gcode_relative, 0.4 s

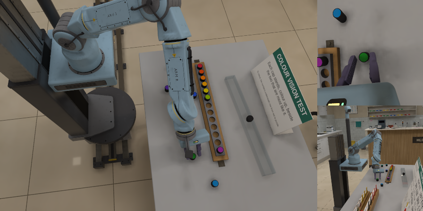R 440 -496 27, 8 -61 -79, -99 -13 0, 33. Base. Camera 320 -659 837, 4 42 -91, 99 -13 -2

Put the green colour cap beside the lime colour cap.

G91 G1 X0.6 Y-0.9 Z-1.5
